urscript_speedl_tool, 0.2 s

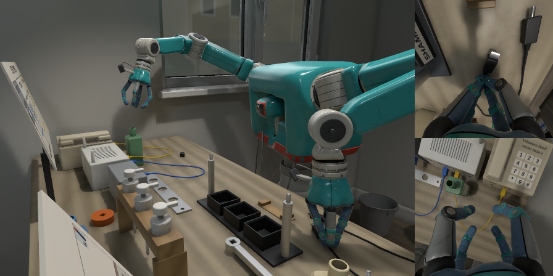R -271 153 1047, -22 94 -26, -11 24 96, 45, tips 0 -29 123, 29 0 124, 0 29 123, -29 0 123. L 232 332 473, 6 99 -12, 31 10 95, 0, tips 0 6 125, 6 0 128, 0 -7 124, -7 0 128. Base. Camera 351, 0 27 96, 100 1 0

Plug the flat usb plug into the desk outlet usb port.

speedl(in_tool([0.000, 0.000, 0.000, 0.00, 0.00, 0.00]), a=5) # right
rq_move(164) # right
set_thumb([0.000, 0.000, 0.000]) # right
set_index([0.000, 0.000, 0.000]) # right
set_middle([0.000, 0.000, 0.000]) # right
set_ring([0.000, 0.000, 0.000]) # right
speedl(in_tool([-0.001, -0.001, -0.016, 0.00, 0.00, 0.00]), a=5) # left
rq_move(170) # left
set_thumb([0.000, 0.085, 0.006]) # left
set_index([0.117, 0.000, -0.002]) # left
set_middle([0.000, -0.097, 0.009]) # left
set_ring([-0.099, 0.000, 0.000]) # left
set_base([0.000, 0.000, 0.00])
